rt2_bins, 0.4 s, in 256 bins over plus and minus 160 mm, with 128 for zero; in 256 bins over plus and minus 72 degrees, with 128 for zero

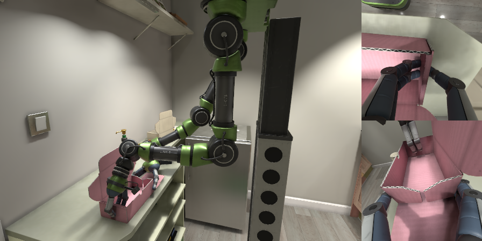R 432 169 33, 1 89 -45, 100 -4 -8, 119, tips 0 -68 147, 12 68 148, -12 69 148. L 432 368 34, 14 3 -99, 3 100 3, 3, tips 0 13 144, 12 -8 143, -12 -8 142. Base. Camera -12 924 540, 31 -92 -23, -95 -31 0

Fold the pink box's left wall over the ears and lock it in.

0 128 128 128 128 128 128 44 128 128 128 128 128 128 128 128 128 128 128 128 131 127 128 255 128 124 124 128 126 129 128 123 133 128 128 128
